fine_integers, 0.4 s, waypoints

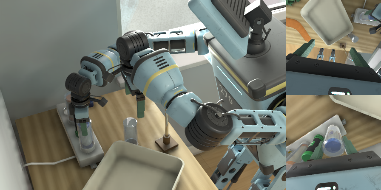R 609 -216 168, 0 0 -100, 20 98 0, 57. L 468 0 426, 0 0 -100, 0 -100 0, 110. Base. Camera 729 874 1201, -24 -73 -63, -95 32 -1
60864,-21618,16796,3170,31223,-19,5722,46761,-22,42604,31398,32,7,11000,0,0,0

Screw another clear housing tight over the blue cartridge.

60868,-21609,16685,16394,26769,-38,5129,46772,-39,42615,31398,31,9,11000,6,-1,-1
